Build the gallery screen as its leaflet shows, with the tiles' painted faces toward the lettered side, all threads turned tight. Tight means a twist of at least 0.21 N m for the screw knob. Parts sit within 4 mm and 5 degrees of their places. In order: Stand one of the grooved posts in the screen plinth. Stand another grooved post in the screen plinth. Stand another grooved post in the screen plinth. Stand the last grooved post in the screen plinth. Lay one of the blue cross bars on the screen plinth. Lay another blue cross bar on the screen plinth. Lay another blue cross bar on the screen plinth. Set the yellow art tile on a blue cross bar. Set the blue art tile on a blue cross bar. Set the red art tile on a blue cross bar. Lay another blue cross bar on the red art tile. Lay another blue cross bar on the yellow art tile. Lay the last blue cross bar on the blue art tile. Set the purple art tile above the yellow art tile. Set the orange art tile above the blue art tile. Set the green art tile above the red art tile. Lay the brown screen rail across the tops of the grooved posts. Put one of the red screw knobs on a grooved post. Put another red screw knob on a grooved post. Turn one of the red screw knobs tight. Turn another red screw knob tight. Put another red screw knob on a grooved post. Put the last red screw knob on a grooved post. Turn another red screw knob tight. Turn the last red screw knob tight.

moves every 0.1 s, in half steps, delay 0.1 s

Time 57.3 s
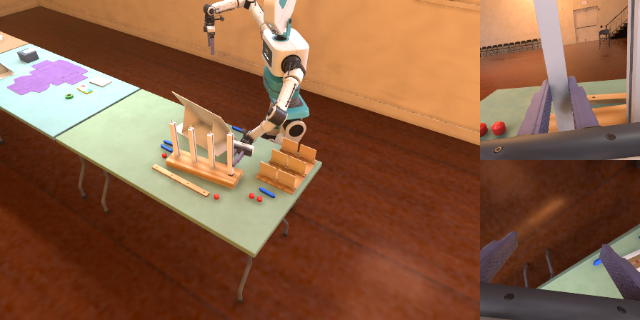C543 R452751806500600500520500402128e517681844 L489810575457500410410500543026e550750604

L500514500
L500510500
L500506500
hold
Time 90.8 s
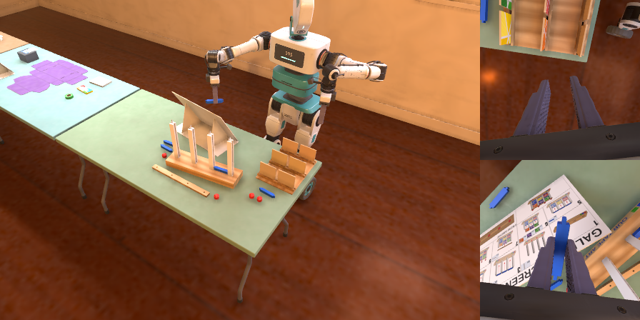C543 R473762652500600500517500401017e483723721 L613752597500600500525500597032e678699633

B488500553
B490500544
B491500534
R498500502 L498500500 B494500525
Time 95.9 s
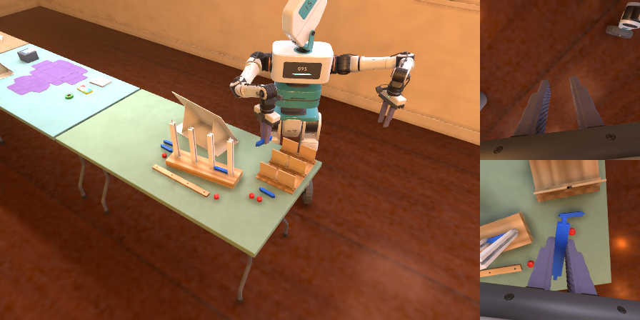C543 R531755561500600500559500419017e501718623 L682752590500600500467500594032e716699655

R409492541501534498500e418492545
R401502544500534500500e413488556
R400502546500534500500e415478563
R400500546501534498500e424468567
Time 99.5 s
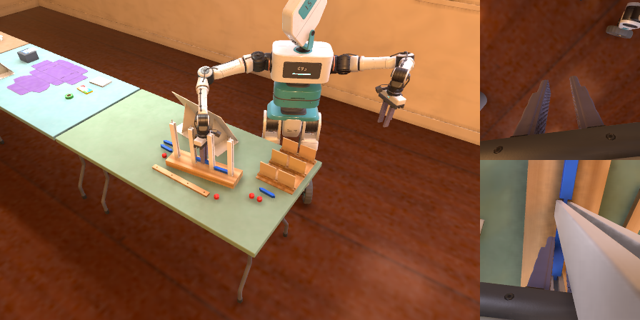C543 R453824596496600493457492410017e455730671 L682752590500600500467500594032e716699655

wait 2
R500500500
hold
R500500500500500500525
hold
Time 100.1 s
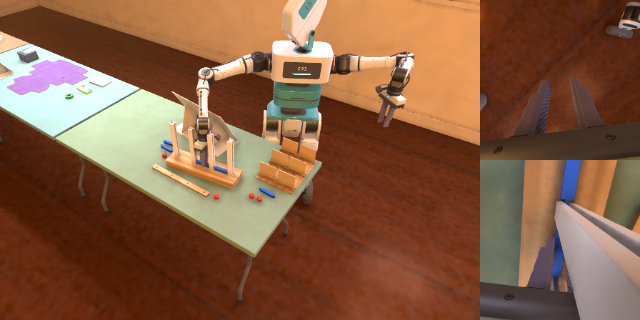C543 R453828596496600492457491410017e455730670 L682752590500600500467500594032e716699655

hold
hold
R500498500
R500488500
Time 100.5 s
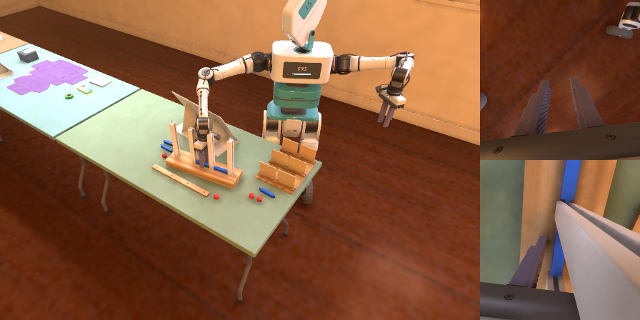C543 R453828596496600492457491410042e455730670 L682752590500600500467500594032e716699655

R500474500
R500450500
R500426500
R500408500501500498500
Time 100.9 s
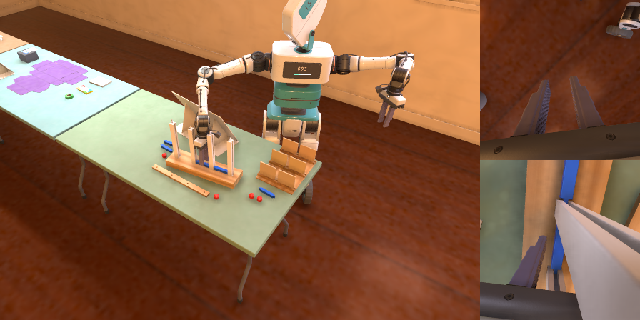C543 R453819596496600492457491410042e454727673 L682752590500600500467500594032e716699655

R500398500
R500392500504500498500
R500392500507500498500
R500394500507500498500
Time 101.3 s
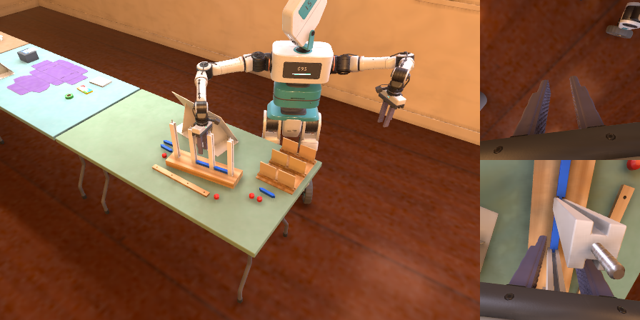C543 R452796596497600494457493410042e453722675 L682752590500600500467500594032e716699655

R503394500507500498500e505472484 Le500500500
R501392498507500498500e507470478
R500392500505500497500e509472476
R500394500504500498500e510472475
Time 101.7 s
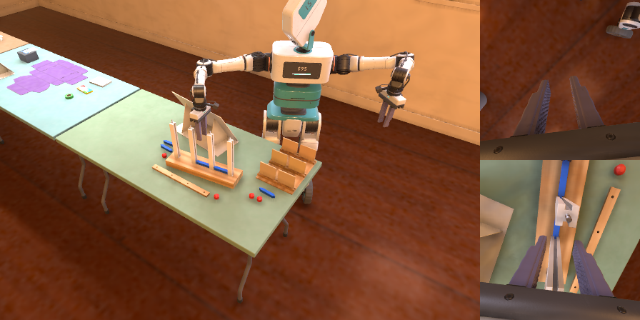C543 R453772596499600498457498410042e454716671 L682751590500600500467500594032e716699655

R499396502503500500500e511470473
R494412508e509472479
R484432518502502501500e504478498
R467468532
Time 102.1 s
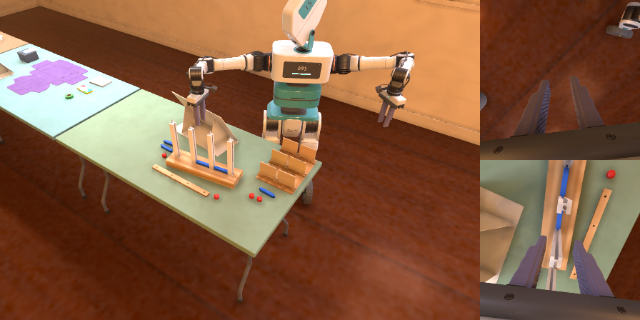C543 R452753597500600499457500410042e456712667 L682752590500600500467500594032e716699655

R452502548500502500500
R440528560
R434542565500502500500
R431548568
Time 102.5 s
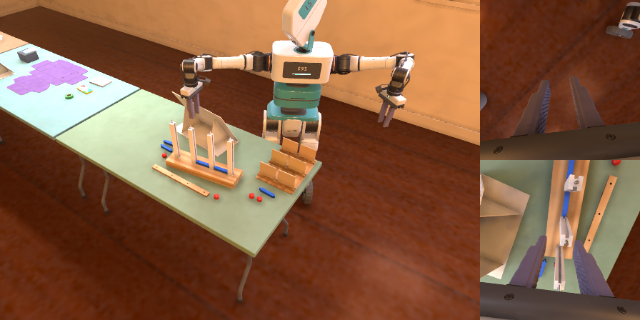C543 R442751606500600500456500410042e453712675 L682751590500600500467500594032e716699655

R433548569
R433548569500502500500
R430548570
R430548570
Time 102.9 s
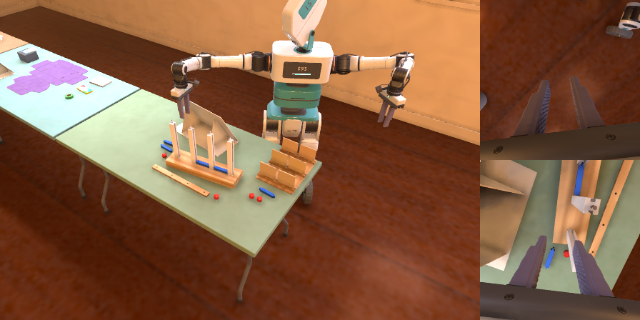C543 R427762622500600499455500411042e450717690 L682752590500600500467500594032e716699655

R433548569502502501500
R433548569
R431548568
R431548568500502500500
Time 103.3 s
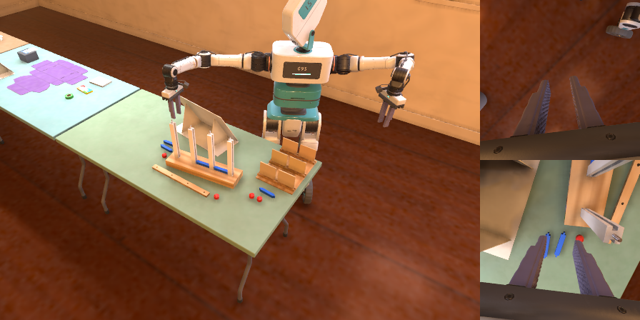C543 R412773637500600500454500411042e450719700 L682752590500600500467500594032e716699655

R435550566
R447558555
R459570542500502503500
R473584527
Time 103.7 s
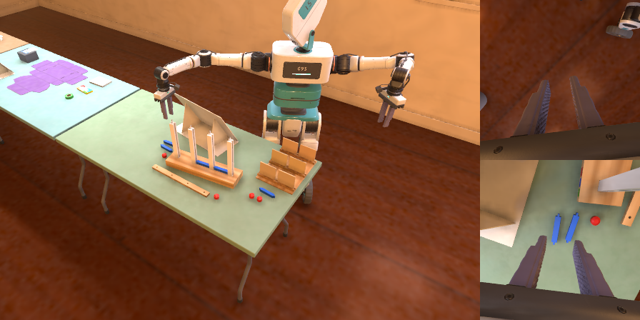C543 R398784651501600500453500412042e451719704 L682751590500600500467500594032e716699655

R487596513500502500500
R496602502
R498604499
R500596500499502502500
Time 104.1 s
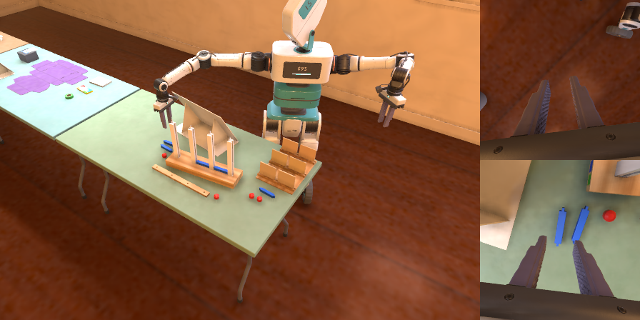C543 R395805655501600500452501412042e450720701 L682752590500600500467500594032e716699655

R500580500
R500556500
R498534499
R498514499
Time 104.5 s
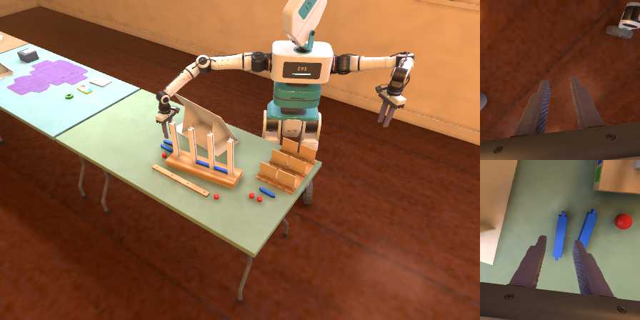C543 R394824655500600500451500413042e450724693 L682752590500600500467500594032e716699655

hold
hold
R501514498
R501532498
